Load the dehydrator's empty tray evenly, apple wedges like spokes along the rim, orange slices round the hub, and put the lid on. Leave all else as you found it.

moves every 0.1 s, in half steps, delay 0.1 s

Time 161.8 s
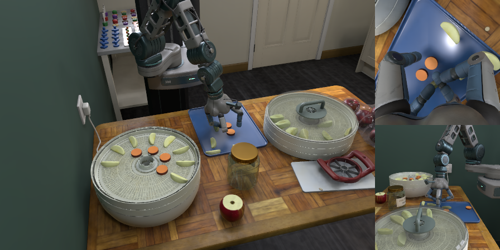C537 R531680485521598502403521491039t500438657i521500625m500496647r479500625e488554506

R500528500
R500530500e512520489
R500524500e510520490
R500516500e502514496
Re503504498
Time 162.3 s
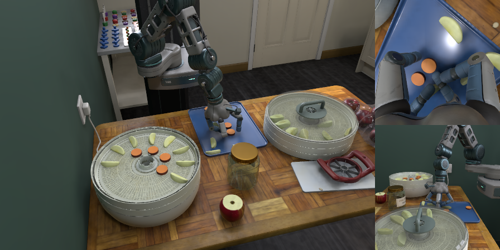C537 R531687486521598502403521491039t500438657i521500625m500496647r479500625e491559503

hold
hold
hold
hold
Rt500507500m500501501
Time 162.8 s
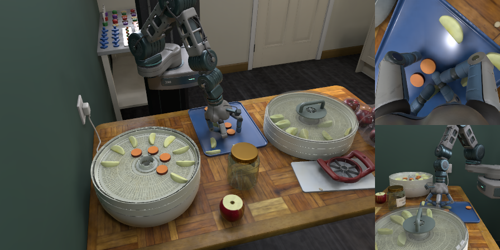C537 R531688486521598502403521491038t500438657i521500625m500496646r479500625e492559503

hold
hold
Rt500505500
Rt500505500m500502502
hold
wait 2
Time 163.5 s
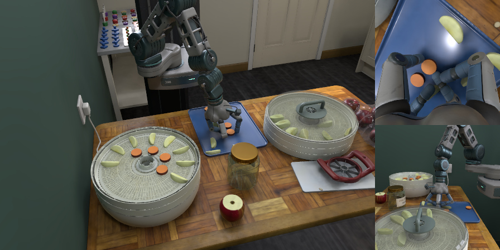C537 R532687486521598502403521491031t500446657i521500625m500496646r479500625e492559503

hold
R498498501
R498494501
R500486500
R502476499m500498498
R502466499m500496497
R500462500
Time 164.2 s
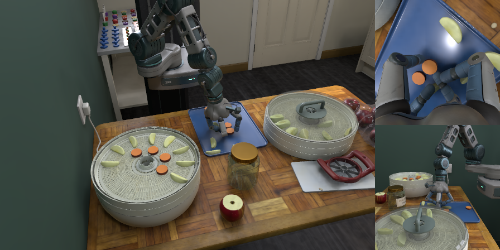C537 R531685486521598502403521491032t500447657i521500625m500498648r479500625e490557504

R500466500m500496497
R500472500
R500482500
hold
hold
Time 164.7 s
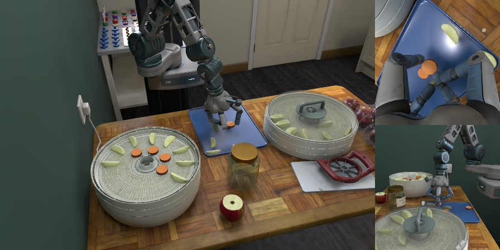C537 R531677486521598501403521491031t500447657i521500625m500497647r479500625e486553508

hold
R499490498
R494478495
R480462482501504502500
R466450468501510502500
